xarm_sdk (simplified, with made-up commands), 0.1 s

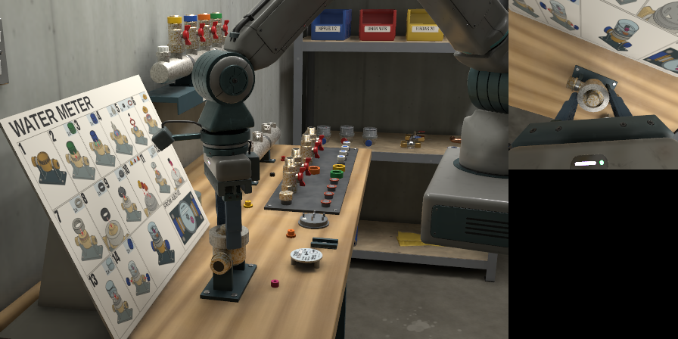R 411 451 75, -2 0 -100, 60 -80 -1, 57. Camera 54 1193 401, 38 -89 -27, -92 -39 -1
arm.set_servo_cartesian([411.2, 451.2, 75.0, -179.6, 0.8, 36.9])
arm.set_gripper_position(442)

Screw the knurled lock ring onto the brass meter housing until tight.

arm.set_servo_cartesian([412.1, 451.3, 76.0, -180.6, 0.2, 8.4])
arm.set_gripper_position(390)
